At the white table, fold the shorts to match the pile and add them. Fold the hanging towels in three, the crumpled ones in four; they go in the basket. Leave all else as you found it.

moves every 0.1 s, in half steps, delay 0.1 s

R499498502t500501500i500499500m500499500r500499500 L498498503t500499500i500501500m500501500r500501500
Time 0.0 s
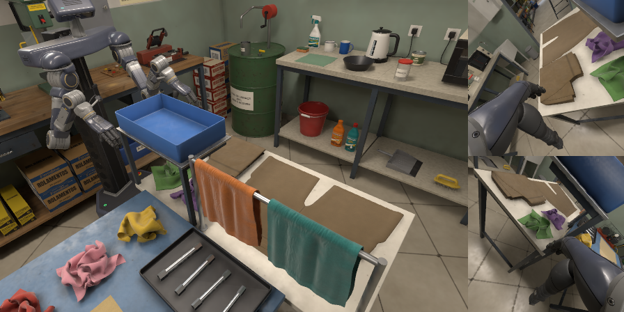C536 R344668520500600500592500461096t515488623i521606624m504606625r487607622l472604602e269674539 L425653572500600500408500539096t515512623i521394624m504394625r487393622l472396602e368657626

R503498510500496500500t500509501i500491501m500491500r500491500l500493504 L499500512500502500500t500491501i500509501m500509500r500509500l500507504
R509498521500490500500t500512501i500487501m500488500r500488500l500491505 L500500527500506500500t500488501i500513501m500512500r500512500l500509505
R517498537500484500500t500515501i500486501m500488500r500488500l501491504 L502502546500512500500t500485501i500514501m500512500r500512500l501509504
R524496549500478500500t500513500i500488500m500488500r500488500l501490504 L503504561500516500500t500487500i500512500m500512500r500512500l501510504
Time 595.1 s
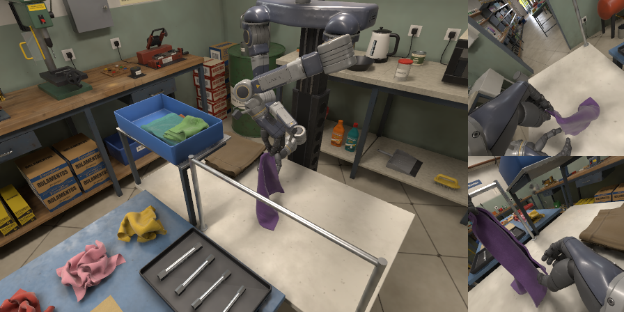C536 R523684466485548414402500517026t515526624i521567625m504567625r488568621l472570609e528647575 L523642450500600500415500553000t509461625i522451625m501447627r488453621l473451609e568560453

R485504489
R485504489501500498500
R486504492501500498500
R491504496
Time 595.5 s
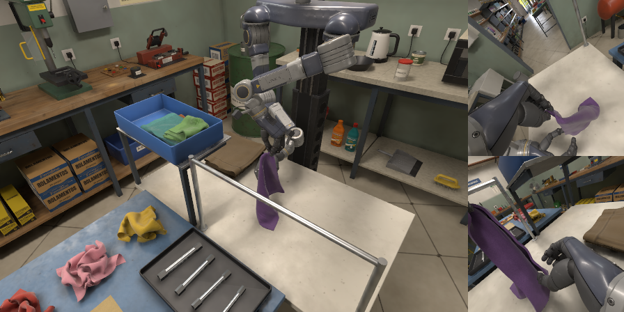C536 R520685463485549414401501517026t515526624i521567625m504567625r488568621l472570609e528646573 L523642450500600500415500553000t509461625i522451625m501447627r488453621l473451609e568560453

R492502497
hold
hold
hold
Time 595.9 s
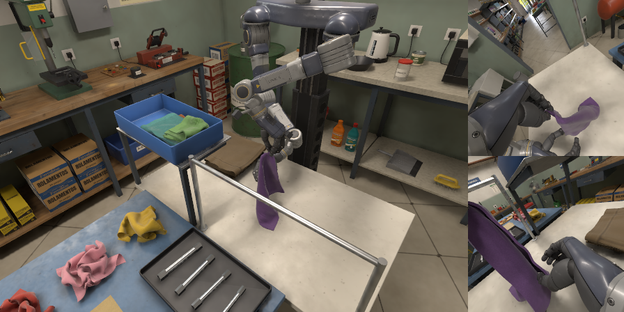C536 R518686462485550414401500517026t515526624i521567625m504567625r488568621l472570609e528646572 L523642450500600500415500553000t509461625i522451625m501447627r488453621l473451609e568560453

R503498502t500505500i500495500m500495500r500496500l500495500
hold
R503498502t500505500i500495500m500495500r500496500l500495500
R503498502t500504500i500495500m500495500r500496500l501495500
R503498502t500504500i500495500m500495500r500496500l501495500
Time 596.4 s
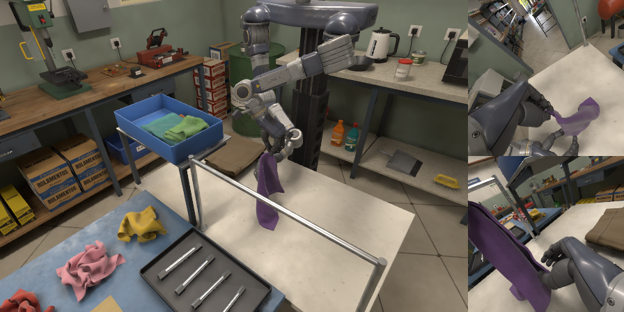C536 R519686462485550414401500517017t515531624i521563625m504563625r488564621l472566609e528646572 L523642450500600500415500553000t509461625i522451625m501447627r488453621l473451609e568560453

R503498502t500504500i500495500m500495500r500496500l500495500
R505498504t500504500i500495500m500495500r500496500l500496500
Rt500504500i500495500m500495500r500496500l500495500
R503500502t500505500i500494500m500494500r500496500l500495500
